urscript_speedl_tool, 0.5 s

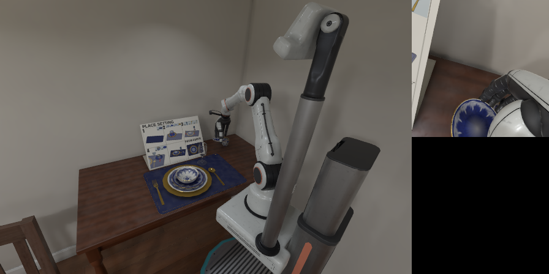R 130 662 1265, 1 96 -29, -11 29 95, 111, tips 21 3 177, 30 134 178, 5 136 178, -17 130 172, -40 132 153. Base. Camera 770, 2 46 89, 100 -4 0

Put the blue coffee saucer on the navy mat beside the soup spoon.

speedl(in_tool([-0.067, -0.139, 0.029, 0.13, 0.40, 1.11]), a=5)
rq_move(76)
set_thumb([0.000, 0.000, 0.000])
set_index([0.000, 0.000, 0.000])
set_middle([0.000, 0.000, 0.000])
set_ring([0.000, 0.000, 0.000])
set_little([0.000, 0.000, 0.000])
set_base([0.000, 0.000, 0.000])
